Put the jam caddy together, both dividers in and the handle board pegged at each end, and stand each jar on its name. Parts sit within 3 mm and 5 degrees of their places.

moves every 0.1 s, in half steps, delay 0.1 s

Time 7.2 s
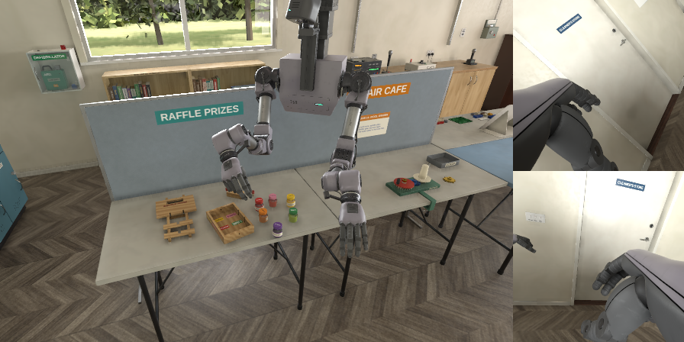C530 R488647464546585473491475404046t515516624i523577626m505577625r489540566l473538559e502649564 L565668418500590456527542586096t515512623i526395624m505394625r484394622l460398603e591656535

R500538500e500540500 L500536500e500540500
R500542500e500540500 L500540500e500540500
R500540500e500540500 L500542500e500540500
R500538500e500540500 L500540500e500540500
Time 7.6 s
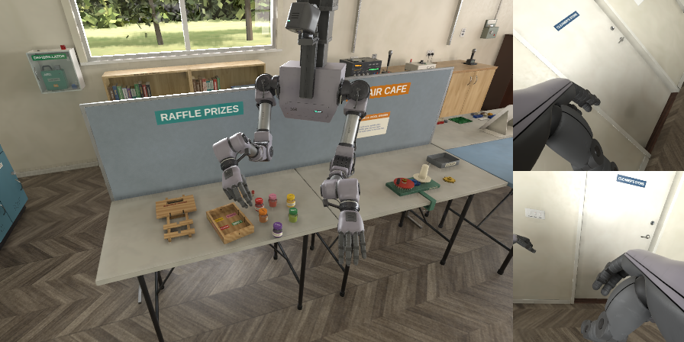C530 R488656464546585473491475404046t515516624i523577626m505577625r489540566l473538559e502658564 L565677418500590456527543586096t515512623i526395624m505394625r484394622l460398603e591665535

R500536500e500540500 L500536500e500540500
R500540500e500540500 L500540500e500540500
R500542500e500540500 L500542500e500540500
R500540500e500540500 L500540500e500540500
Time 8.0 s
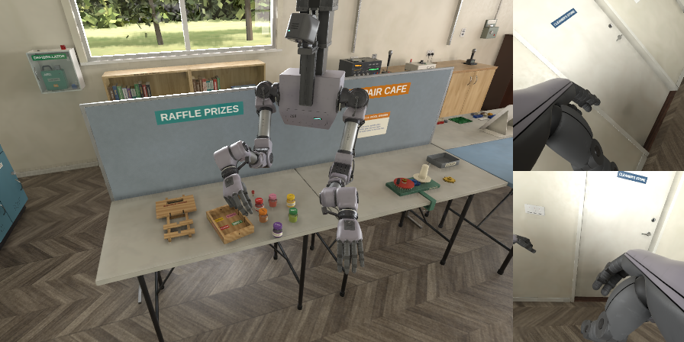C530 R488664464546585473491475404046t515516624i523577626m505577625r489540566l473538559e502666564 L565685418500590456527542586096t515512623i526395624m505394625r484394622l460398603e591673535

R500542500e500542500 L500540500e500540500
R500540500e500542500 L500540500e500540500
R500538500e500540500 L500538500e500540500
R500538500e500540500 L500538500e500540500
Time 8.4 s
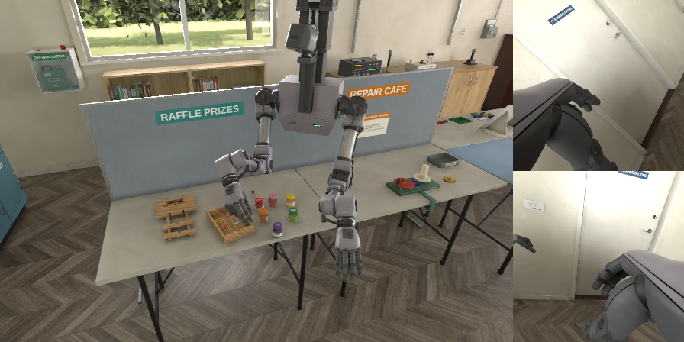C530 R488673464546585473491475404046t515516624i523577626m505577625r489540566l473538559e502675564 L565694418500590456527542586096t515512623i526395624m505394625r484394622l460398603e591682535

R500540500e500540500 L499540499e500540500
R500542500e500542500 L500542500e500542500
R500544500e500542500 L500542500e500542500
R500542500e500542500 L500542500e500542500
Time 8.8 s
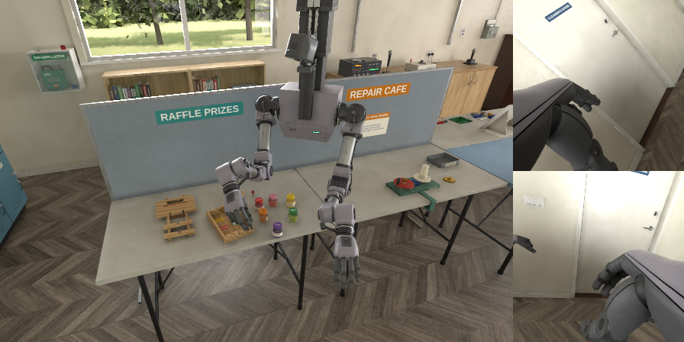C530 R488682464546585473491475404046t515516624i523577626m505577625r489540566l473538559e502684564 L565703417500590456527543586096t515512623i526395624m505394625r484394622l460398603e591691535

R500540500e500540500 L500540500e500542500
R500540500e500542500 L500540500e500542500
R500542500e500542500 L500542500e500542500
R500542500e500542500 L500542500e500542500
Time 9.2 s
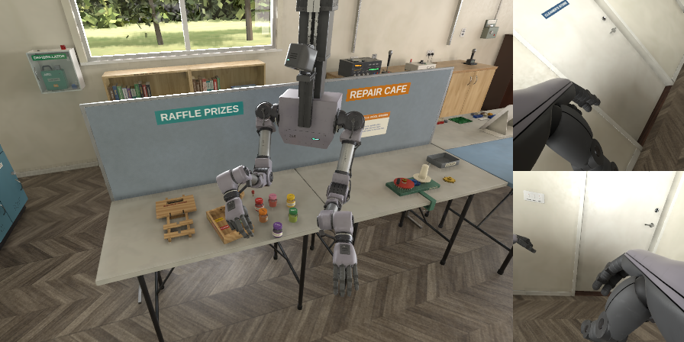C530 R488691464546585473491475404046t515516624i523577626m505577625r489540566l473538559e502694564 L565712417500590456527543586096t515512623i526395624m505394625r484394622l460398603e591701535

R500538500e500540500 L500540500e500542500
R500532500e500538497 L500532500e500540497
R500524500e498532496 L500522500e500534497
R500516500e500520497 L500516500e499522499
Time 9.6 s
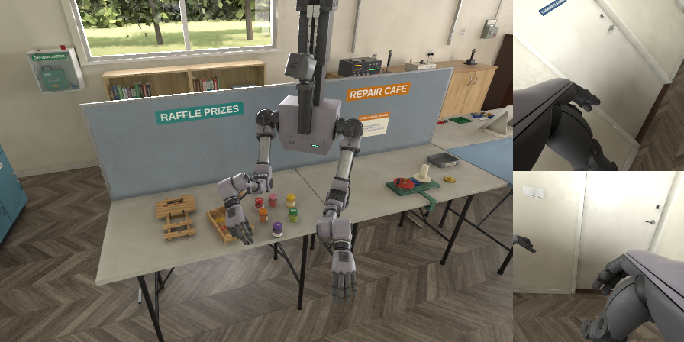C530 R488699464546585473491475404046t515516624i523577626m505577625r489540566l473538559e502702563 L565720417500590456527543586096t515512623i526395624m505394625r484394622l460398603e590709535

hold
hold
R485508511500498503500
R466516526502494507500
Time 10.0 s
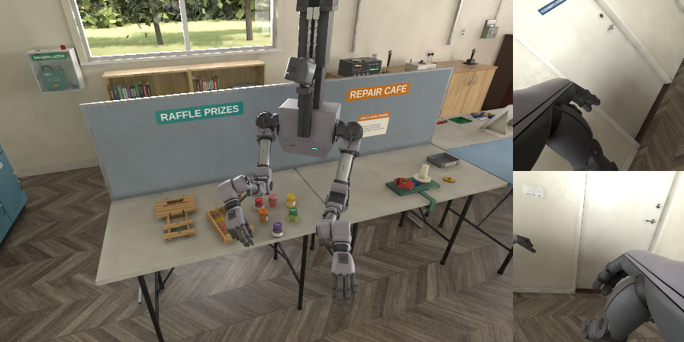C530 R488700464546585473491475404046t515516624i523577626m505577625r489540566l473538559e501703564 L565721417500590456527543586096t515512623i526395624m505394625r484394622l460398603e590710535

R447520541503490508500
R431524551503488511500
R418530563503486511500
R411532570503486511500 L500502500
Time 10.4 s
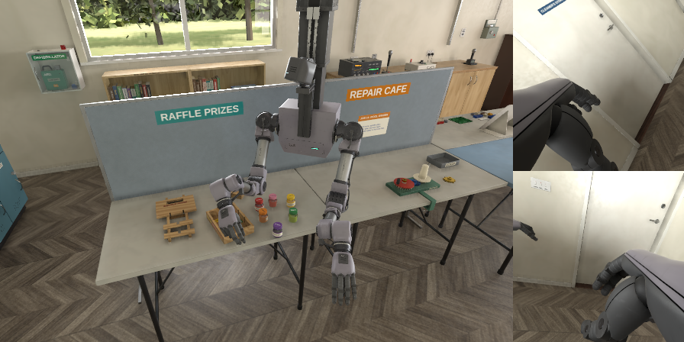C530 R475705474541589479500476403046t515516624i523577626m505577625r489540566l473538559e487706572 L565721417499590456527543586096t515512623i526395624m505394625r484394622l460398603e590710535

R406532573503486514500
R407532572503488514500
R407532569502488510500
R404534572502488510500
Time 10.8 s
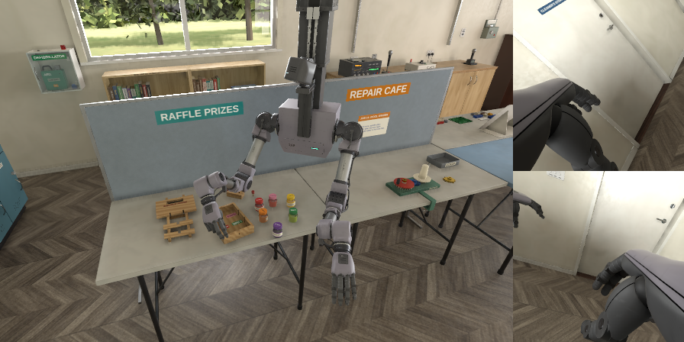C530 R454712490534593484512479403046t515516624i523577626m505577625r489540566l473538559e467707586 L565721417499590456527543586096t515512623i526395624m505394625r484394622l460398603e590710535

R404534575502490510500
R406534573499492510500
R406536573499492510500
R404534575499494510500
